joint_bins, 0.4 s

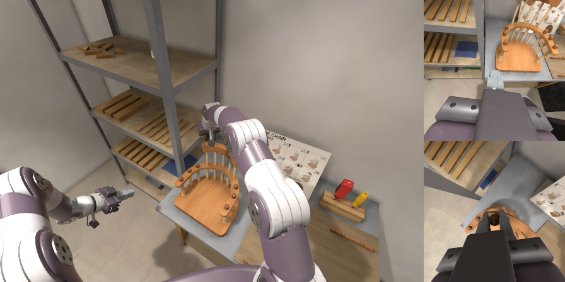R joints -5 44 21 51 0 38 1, 686 -139 1171, 43 3 -90, 7 -100 0, 24. L joints 28 39 36 87 -93 -54 20, 512 221 1073, 50 -65 -57, -80 -59 -3, 0. Torso joints 893. Base. Camera 26 -16 1773, 71 -16 -69, -22 -98 0

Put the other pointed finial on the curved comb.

128 131 126 125 128 131 126 0 128 128 128 128 128 128 129 0 128 128 128 128
